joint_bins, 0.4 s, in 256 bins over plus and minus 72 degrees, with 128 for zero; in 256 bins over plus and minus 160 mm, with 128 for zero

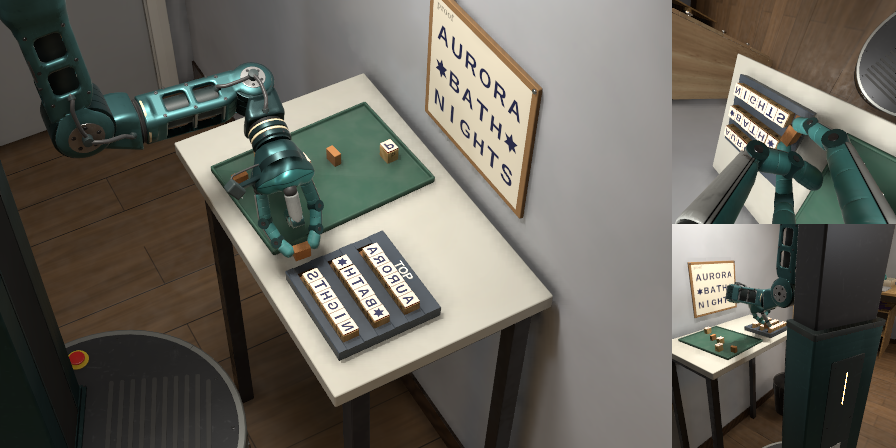R joints -20 -3 90 -73 -93 -84, 397 -82 82, 18 -51 -84, -20 81 -54, 32, tips 0 30 107, 18 11 157, -19 11 157. Torso joints 791. Base. Camera 391 -1190 1357, 4 67 -74, 100 -8 -2

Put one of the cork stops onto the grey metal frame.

128 127 118 121 138 131 29 128 128 128 128 128 128 128 128 128 128 128 128 128
